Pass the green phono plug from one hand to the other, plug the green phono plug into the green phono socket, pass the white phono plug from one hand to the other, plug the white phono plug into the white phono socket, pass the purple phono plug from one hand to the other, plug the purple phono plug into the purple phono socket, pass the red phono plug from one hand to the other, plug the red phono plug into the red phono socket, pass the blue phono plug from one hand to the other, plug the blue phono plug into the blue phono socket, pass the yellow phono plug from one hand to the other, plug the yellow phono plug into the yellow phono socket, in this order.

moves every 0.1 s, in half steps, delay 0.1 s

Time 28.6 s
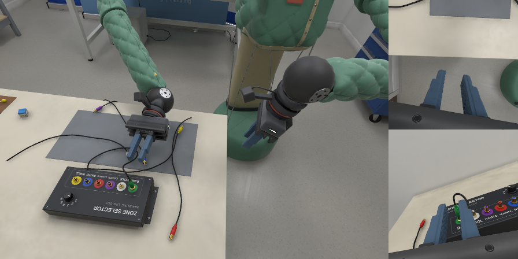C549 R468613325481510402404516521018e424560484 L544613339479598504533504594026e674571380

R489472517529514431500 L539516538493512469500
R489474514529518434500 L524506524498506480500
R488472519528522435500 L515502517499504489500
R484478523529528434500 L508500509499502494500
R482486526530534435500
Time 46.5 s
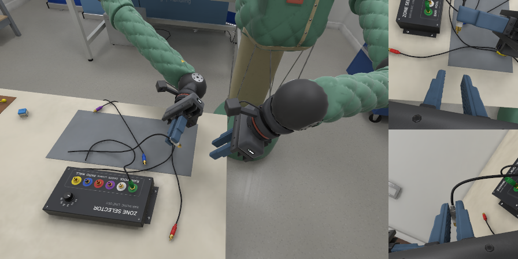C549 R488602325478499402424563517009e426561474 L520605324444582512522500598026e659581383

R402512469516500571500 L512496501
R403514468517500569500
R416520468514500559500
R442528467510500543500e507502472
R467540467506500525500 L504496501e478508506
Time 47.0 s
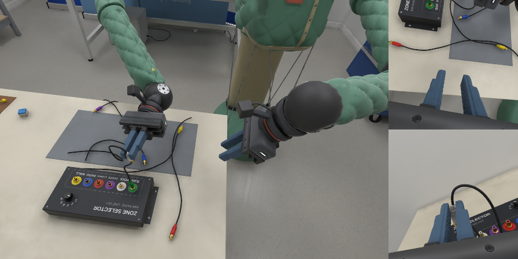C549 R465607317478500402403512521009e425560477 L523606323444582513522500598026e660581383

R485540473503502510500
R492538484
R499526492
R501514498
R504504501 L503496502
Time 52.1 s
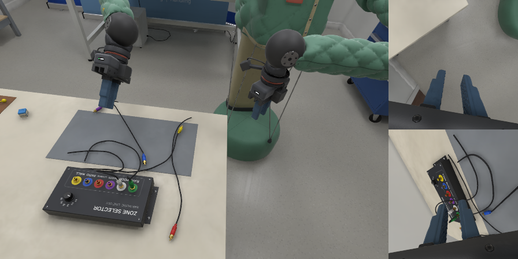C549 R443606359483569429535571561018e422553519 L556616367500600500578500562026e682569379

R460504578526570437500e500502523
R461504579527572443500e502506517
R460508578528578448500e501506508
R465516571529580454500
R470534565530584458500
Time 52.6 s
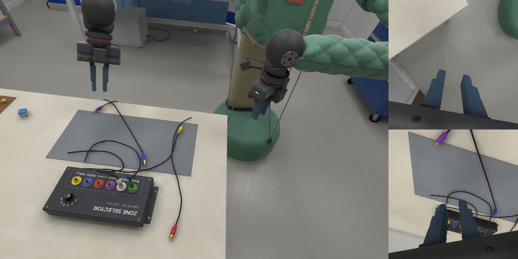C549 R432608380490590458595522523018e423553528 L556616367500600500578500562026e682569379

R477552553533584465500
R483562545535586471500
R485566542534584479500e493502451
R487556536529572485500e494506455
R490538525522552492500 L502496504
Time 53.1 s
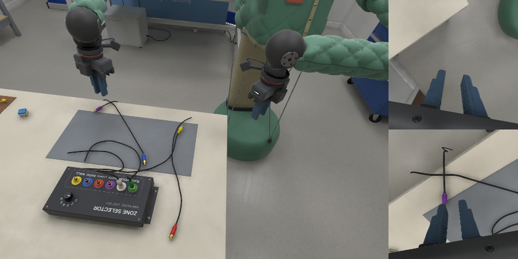C549 R426624393498600492586498449018e422552524 L556617366500600500578500562026e682569379

R496518515512528497500
R501504508506510499500
hold
hold
hold
hold
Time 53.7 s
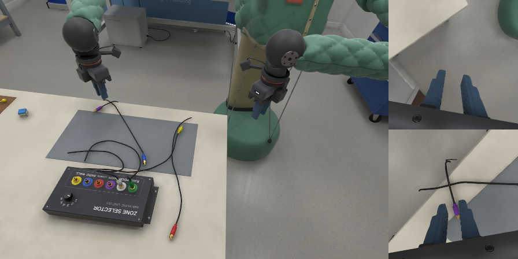C549 R425628395500600501575500434018e422552521 L556616367500600500578500563026e682569379

R500514503499500502508
R500532503
R500540503498498499500
R500540503
R500530503
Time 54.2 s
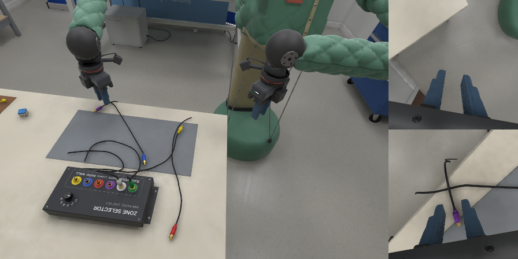C549 R425637396500600500576500435026e422552519 L556617367500600500578500562026e682569379

R502516501
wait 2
R502496501
hold
R503496502500500500474
R503496502
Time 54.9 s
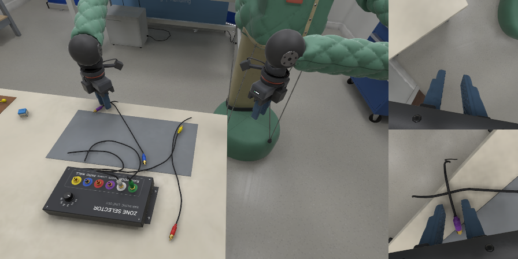C549 R425640395500600500576500435026e422552519 L556616367500600500578500563026e682569379

hold
hold
hold
hold
R502494501
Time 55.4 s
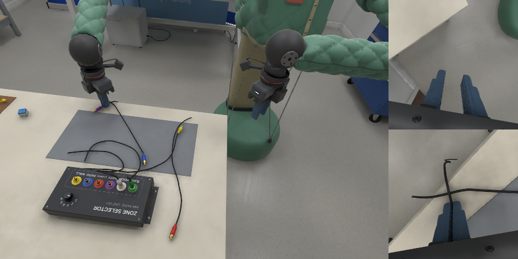C549 R425640396501600500576500435002e422552519 L556616367500600500578500563026e682569379

R502488501
R503478502
R511466499499496502500
R525460494500488500500
R548466487502478501500
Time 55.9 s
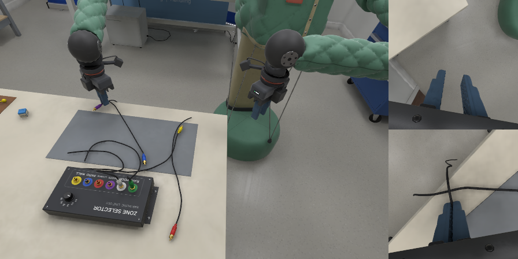C549 R427635395500600500577500437002e422552519 L556616367500600500578500563026e682569379

R571474477500468500500e495508458
R591486472500458500500e496510446
R600494469500452500500e498508438
R607496467500450500500e500506429
R604496467500450500500e501508427
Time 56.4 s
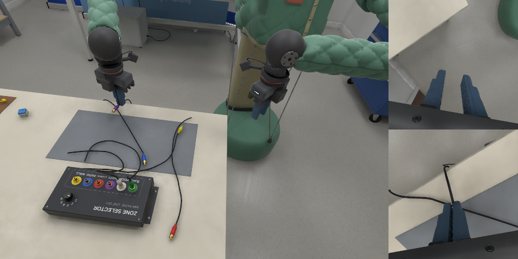C549 R446631389500600500593500464002e421553511 L556617367500600500578500562026e682569379

R604496467500450500500
R606498468500452500500
R608498465500450500500
R607496467500450500500
R605496466500450497500
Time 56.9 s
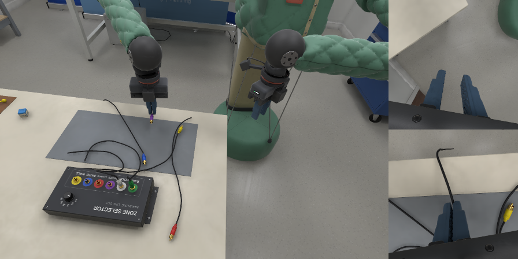C549 R474631379499600500599501510002e422555492 L556616367500600500578500563026e682569379

R606496468500450497500e517506407
R603500469500452500500e522504403
R595502470499456502500e523508412
R576514478500466500500e521512428
R549524485500478500500e517508445
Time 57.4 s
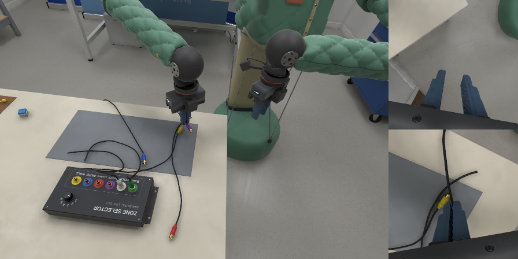C549 R502632370499600500585500553002e427556470 L556617367500600500578500562026e682569379

R525530494498488499500
R511528499
R503518502
R502508501500500500500
hold
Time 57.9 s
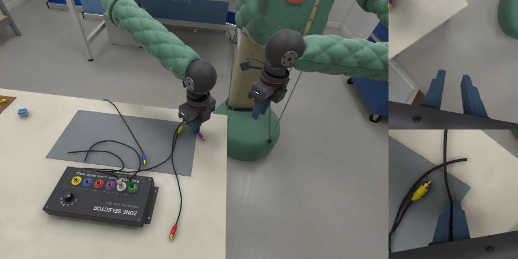C549 R508640367500600500578500562002e429558463 L556616367500600500578500563026e682569379

hold
hold
hold
hold
hold
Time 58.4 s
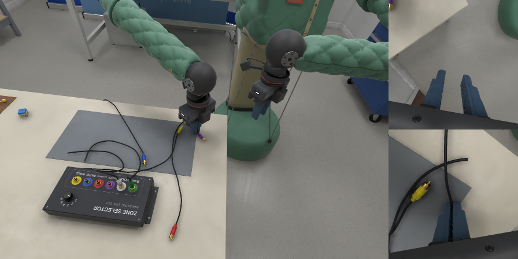C549 R508640367500600500578500562002e429558463 L556616367500600500578500563026e682569379

R500496503
hold
hold
hold
hold
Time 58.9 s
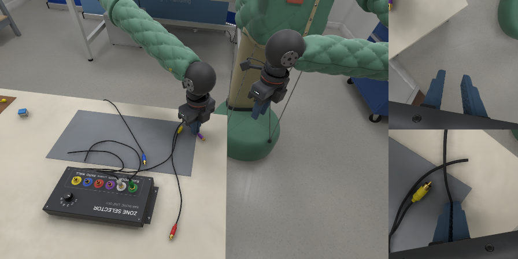C549 R508640367500600500578500562002e429558463 L556616367500600500578500562026e682569379

hold
hold
hold
hold
hold
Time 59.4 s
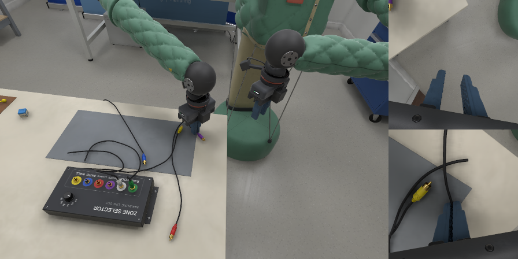C549 R508640367500600500578500562002e429558463 L556616367500600500578500562026e682569379

hold
hold
hold
hold
hold
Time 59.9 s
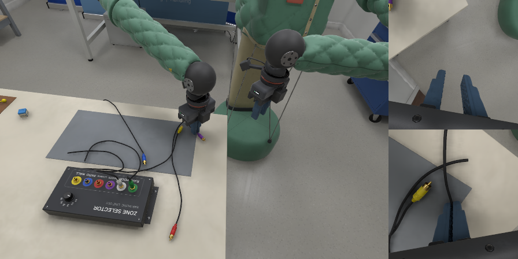C549 R508640367500600500578500562002e429558463 L556616367500600500578500562026e682569379

hold
hold
hold
hold
hold
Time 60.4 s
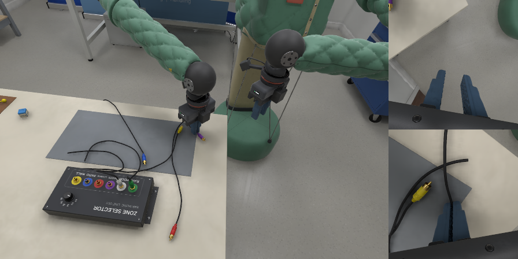C549 R508640367500600500578500562002e429558463 L556616367500600500578500562026e682569379

hold
hold
hold
hold
hold
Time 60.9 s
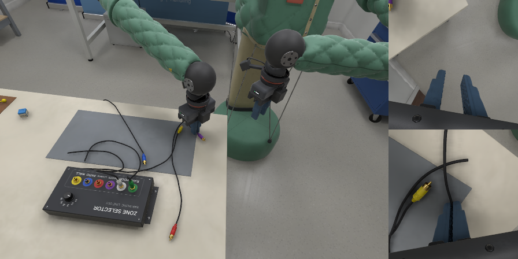C549 R508640367500600500578500562002e429558463 L556616367500600500578500562026e682569379

hold
hold
hold
hold
hold
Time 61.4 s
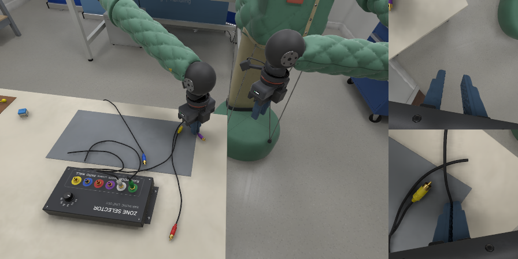C549 R508640367500600500578500562002e429558463 L556616367500600500578500562026e682569379

hold
hold
hold
hold
hold
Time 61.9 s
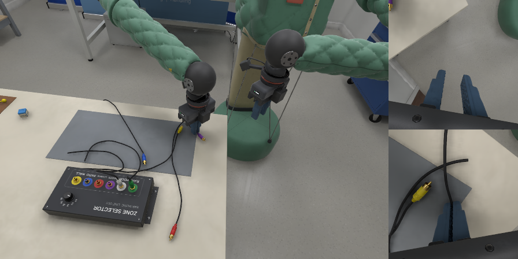C549 R508640367500600500578500562002e429558463 L556616367500600500578500562026e682569379

hold
hold
hold
hold
hold
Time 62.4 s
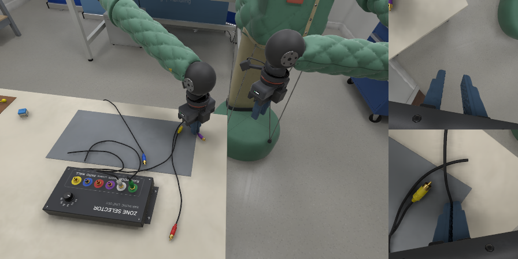C549 R508640367500600500578500562002e429558463 L556616367500600500578500562026e682569379

hold
hold
hold
hold
hold
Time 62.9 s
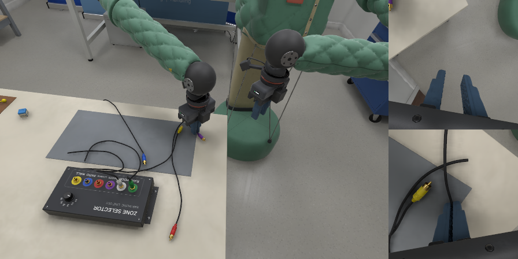C549 R508640367500600500578500562002e429558463 L556616367500600500578500562026e682569379

hold
hold
R502496501500500500516
hold
hold
hold
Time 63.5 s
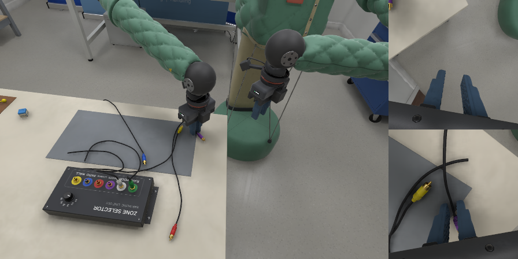C549 R508640367500600500578500562018e429558463 L556616367500600500578500562026e682569379

R500490503
R500478503
R499462502497498500500
R493446499490492503500
R481444495482484506500
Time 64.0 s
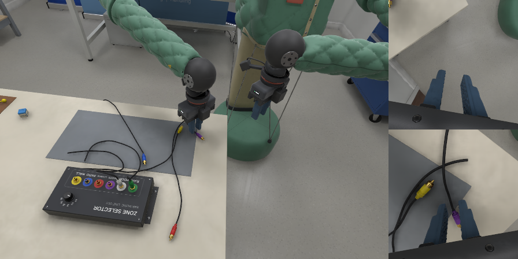C549 R508636367500600499578500563018e429558464 L556617367500600500578500562026e682569379

R465454490470474512500
R454466487461468518500
R448470485457464522500
R448470485456464524500
R448470485456466527500
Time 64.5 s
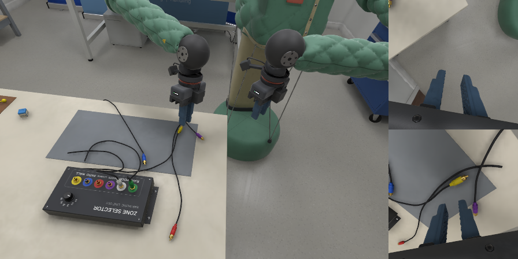C549 R498625364491595470558529576018e425555479 L556616367500600500578500563026e682569379

R450468486458468531500 L499498502
R450468486460468532500 L486502499
R450468486460470535500 L467508494
R449468488460474538500 L437516489500498500500
R450466489462476539500 L411524487
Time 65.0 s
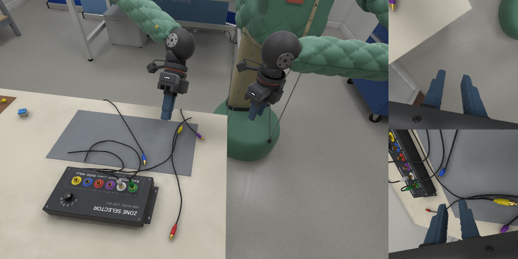C549 R482617359481569430516572567018e421554501 L551618366500600500578500563026e674569379

R447464489461478543500 L392530482497498500500
R451464492461482543500 L391530481497498500500
R452464493461484546500 L394528483499498502500
R452462493461488546500 L410522485499498502500
R452460493461490546500 L437514489
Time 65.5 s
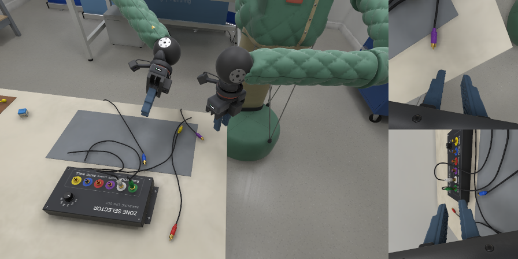C549 R469609356476535410477588541018e421552511 L525626361500600501577499564026e650571383

R458464495467494543500 L467508494
R470472497473498535500e500516497 Le470506509
R481480498483500522500
R490486500491500511500
R499494502
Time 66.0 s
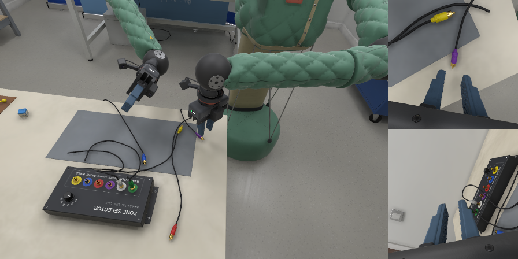C549 R459602355475502403445582516018e421554514 L515629359500600500576500564026e640572385

L500496503
hold
hold
R500496503
R502496501 Le482512506
R504496501
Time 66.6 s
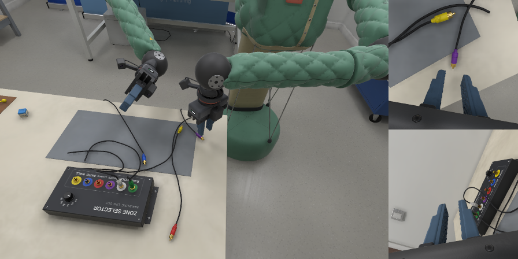C549 R458602355475500403444582515018e421554514 L515629359500600500576500564026e640571385

hold
hold
L499514504500494500500
L496532505500490500500
L496542505500490500500
